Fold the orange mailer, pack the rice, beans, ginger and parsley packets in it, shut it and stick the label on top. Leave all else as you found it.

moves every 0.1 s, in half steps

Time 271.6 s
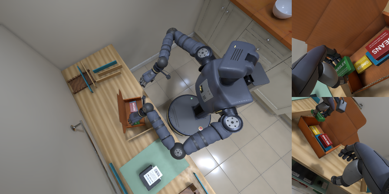C571 R486750362484599499420486441059t515509625i521584626m504584626r487584622l472587610e535720453 L462766295504598479599499516040t515481624i521425625m504425626r487429621l472429609e532720242

L471562524501498503500
L486578511
L497584503
L501568498
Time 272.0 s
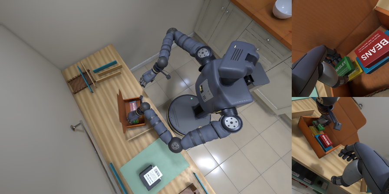C571 R486749362484599499420486441059t515509625i521584626m504584626r488584622l472587610e535720453 L458781298503598479599500517040t515481625i521425625m504425626r487429621l472429609e531727249

L501544498e505516504
L500522500
L502508501500500500500t501492499i499505500m500503499r501500500
L503504499t500497500i500502500m500501500r501500500
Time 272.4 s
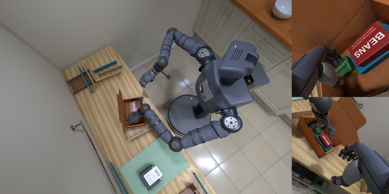C571 R486749362484599499420486441059t515509625i521584626m504584626r487584622l472587610e535720453 L458787298503598479599501517040t516481625i521425625m504425626r487429621l472429609e532730249

Lt500501500i500499500m500499500r500499500l500499500
Lt500502500i500498500m500498500r500498500l500497500
Lt500503500i500497500m500496500r499496501l500496500
Lt500504500i500496500m500496500r500495501l500495500
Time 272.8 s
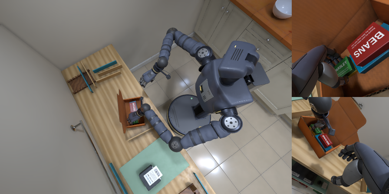C571 R486749362484599499420486441059t515509625i521584626m504584626r487584622l472587610e535720453 L458788298503598479599500517045t515483625i521423625m504422626r487427620l472426609e532730249

Lt500506500i500494500m500495500r500491501l501491500
Li500495500r500490501
Li500498500r500490500l500494500
Lr500496500
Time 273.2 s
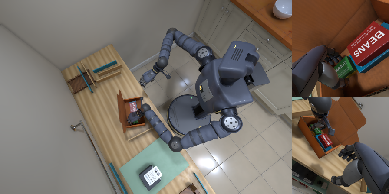C571 R486750362484599499420486441059t515509625i521584626m504584626r488584622l472587610e535720453 L458788298503598479599500517056t515489625i521417625m504418626r487416622l473417609e532730249

Lr500501500
hold
hold
L500454500
R495496496m500499500r500499500l500499500 L502412496502500501500m500501500r500502500l500501500
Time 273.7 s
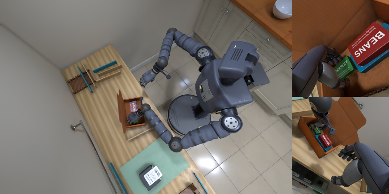C571 R486750362484599499420486441059t515509625i521584626m504584626r487584622l472587610e535720453 L458785298503598480599500517056t515489625i521417625m504418626r487417622l472415609e532729249

R485488484496504500500t501505500i500498500m500498500 L509406491506500505500t500495500i499503500m500502500e500460465
R472478474493508501500t500503500i500497500m500497500r500497500l500498500 L517424481512500508500t500497500m500503500r500503500l500502500e513470451
R455466460489510504500t501506500l500497500 L524440467519498511500t500497500i500502500l500502500e530486434
R441456445485512504500t501514498i500492499m500495499r500495500l500495500 L530456457524498515500t500493499i500504500m500503499r500504500l500504500e546498422
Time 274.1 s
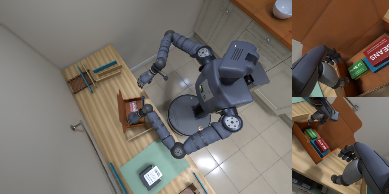C571 R480745356482598495418482446053t515513625i521581626m504581626r488582622l472584610e529722448 L461767294497599488598505518051t515486625i521420625m504420626r487420622l472418609e535722238

R436450438485514504500t500501500i500499500m500499500 L534466454527498519500t500500499i500501500m500501500
R431448438485516504500t500508499i500494499m500495499r500495500l500496500 L535466452529498519500t500496499i500504499m500503499r500504500l500504500
R431448438483516503500t499498500i500498500m500497500l500499500 L537468453529498518500t499499500i500503500m500503500l500502500
R433448439482514505500t500505500i500497500m500499500r500495500l500495500 L538468454529496518500t500497500i500502500m500501500r500504500l500504500
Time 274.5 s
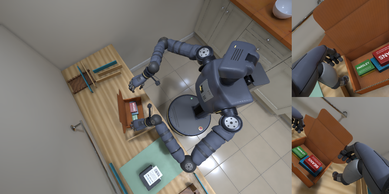C571 R465734342479597485413475458039t515521624i521575625m504576625r488576622l472579610e516724433 L469759285483598509597515521043t515482624i521424625m504423625r487424622l472422609e549724221

R433450439482514505500t501513497i500493499m500497499 L536468455529496519500i500502500m500503500l500502500
R433450439482516505500t500503500i500496500m500495500r500495500 L536468455527498519500t500498500m500501500r500504500l500504500
R433448439484516506500i500497501l500497500 L537468453528498517500t500494500i500503500m500502500
R431448438484516506500t499498502i500498501m500496501r500495500l500496500e467478428 L537470453529498518500t500497500i500504500m500505500r500504500l500504500
